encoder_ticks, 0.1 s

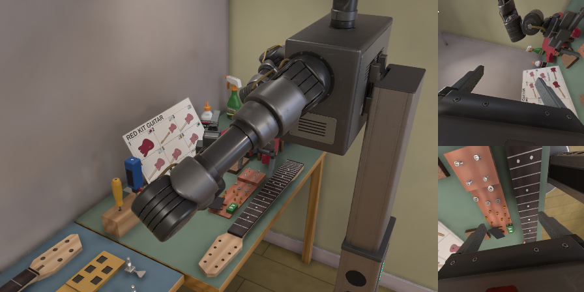R joints 63 23 -104 120 -64 -34 88, 321 -85 121, 0 24 -97, -100 0 0, 110. L joints 40 64 -99 134 27 10 -54, 357 121 364, 40 -91 8, 6 -6 -100, 110. Torso joints 936. Base. Camera -230 1084 951, 45 -75 -49, -86 -51 -1
2770,2310,859,3411,1321,1661,3051,110,2508,2773,916,3578,2353,2157,1436,110,936,0,0,2048

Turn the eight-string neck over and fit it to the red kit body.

2696,2265,849,3399,1329,1577,3065,110,2509,2774,917,3580,2353,2155,1436,110,936,0,0,2048
